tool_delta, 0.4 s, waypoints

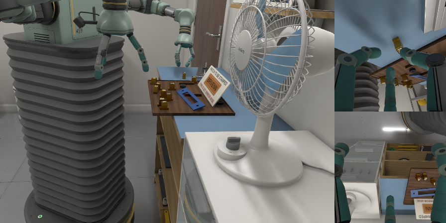R -132 192 713, 0 100 0, 37 0 93, 142, tips 0 -82 147, 71 41 147, -71 41 147. L 91 323 1329, -6 92 -38, 100 5 -4, 39, tips 0 28 147, 23 -13 146, -24 -14 147. Base. Camera 391, 2 41 91, 100 -5 0

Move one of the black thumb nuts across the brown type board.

R499500500500500500500 L513472483507539570499i500500500m500500500 B500500500
